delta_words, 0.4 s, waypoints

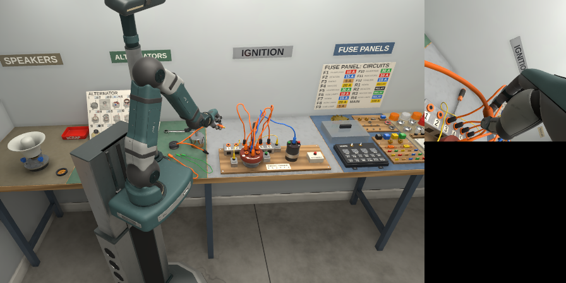R 22 755 1190, 49 83 28, 17 -41 90, 4, tips 16 33 124, 17 58 125, 7 45 62. Base. Camera 1895, -1 58 81, 100 2 0

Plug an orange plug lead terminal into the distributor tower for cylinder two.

R right 5 down 18 near 14 tipaway 2 cw 7 tipleft 9 close 4t502515495i502485494m500500501 B500500500
